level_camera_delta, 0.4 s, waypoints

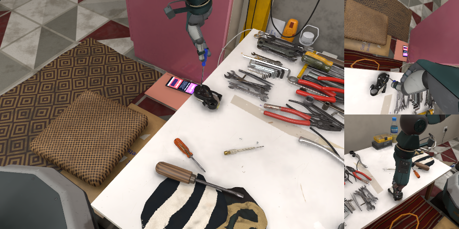R 91 541 674, 37 81 -45, -17 54 83, 0, tips 28 41 124, 18 60 107, 4 48 120. Camera 1086, 0 76 64, 100 0 0

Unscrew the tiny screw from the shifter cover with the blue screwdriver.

R495503507492462497500t495503499i500500500m500499499
